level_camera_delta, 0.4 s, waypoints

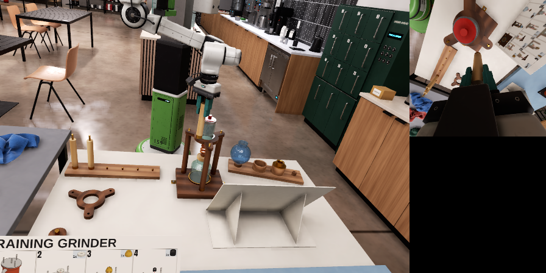R 55 416 989, 0 100 0, 80 0 -59, 25. Base. Camera 818, 7 47 88, 99 -15 0

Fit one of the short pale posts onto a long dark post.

R524493503500481500475
